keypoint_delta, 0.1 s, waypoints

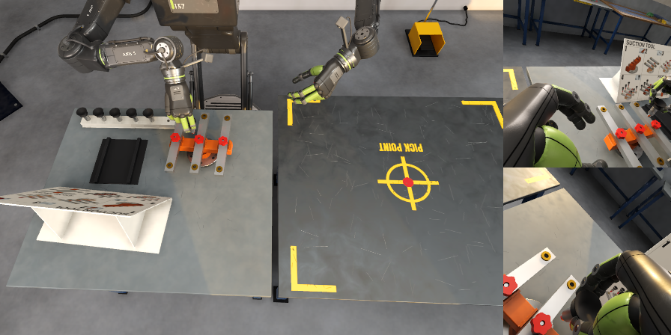R -213 754 544, -2 100 -3, 17 -2 -99, 21, tips 16 29 124, 24 64 126, 6 64 124, -11 43 56, -22 42 51. L 111 672 603, -80 57 17, 21 0 98, 44, tips 15 -17 124, 24 -76 125, 7 -76 125, -10 -40 66, -21 -39 60. Base. Camera 965, -2 89 45, 100 3 0

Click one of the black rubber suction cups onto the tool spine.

R537506462505500480495500509t502517495i498489497m500493497r500500500l501498501 L501500500498500496500500504t500499500i500500500m500500500r500500500l500500500 B500500500
